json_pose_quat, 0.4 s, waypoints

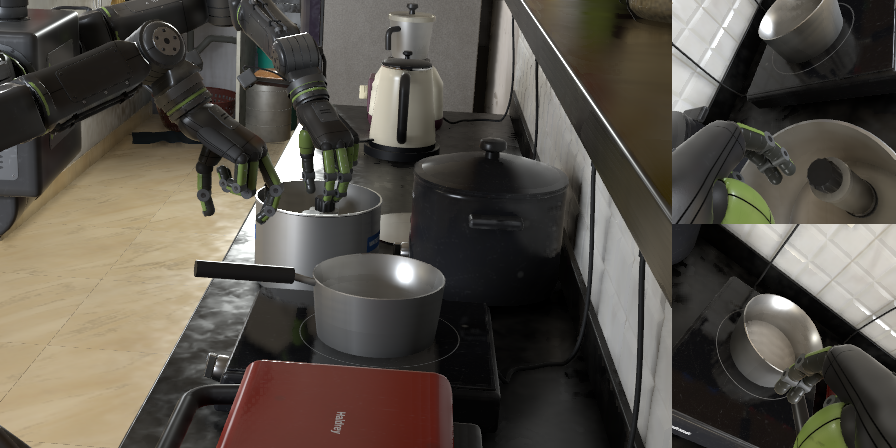R 398 -325 218, 0 0 -100, 98 -18 0, 56, tips 15 11 124, 24 83 126, 7 82 126, -10 40 66, -22 39 60. L 504 2 155, 2 0 -100, -57 82 -1, 43, tips 15 -18 125, 24 -76 125, 7 -76 126, -10 -40 66, -22 -39 60. Base. Camera 514 -1697 635, 1 95 -30, 100 0 4
{"right": {"position": [0.398, -0.325, 0.218], "rotation": [0.001, 0.769, 0.639, 0.002], "gripper": 0.056, "thumb": [0.015, 0.011, 0.124], "index": [0.024, 0.083, 0.126], "middle": [0.007, 0.082, 0.126], "ring": [-0.010, 0.040, 0.066], "little": [-0.022, 0.039, 0.060]}, "left": {"position": [0.504, 0.002, 0.155], "rotation": [0.009, -0.296, 0.955, -0.002], "gripper": 0.043, "thumb": [0.015, -0.018, 0.125], "index": [0.024, -0.076, 0.125], "middle": [0.007, -0.076, 0.126], "ring": [-0.010, -0.040, 0.066], "little": [-0.022, -0.039, 0.060]}, "base": [0.000, 0.000, 0.000]}

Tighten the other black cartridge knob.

{"right": {"gripper": 0.057, "thumb": [0.015, 0.010, 0.124], "ring": [-0.010, 0.040, 0.065], "little": [-0.021, 0.039, 0.059]}, "left": {"position": [0.501, -0.027, 0.156], "rotation": [0.007, -0.532, 0.847, -0.009], "gripper": 0.044, "ring": [-0.010, -0.040, 0.065], "little": [-0.021, -0.039, 0.059]}, "base": [0.001, 0.000, 0.000]}
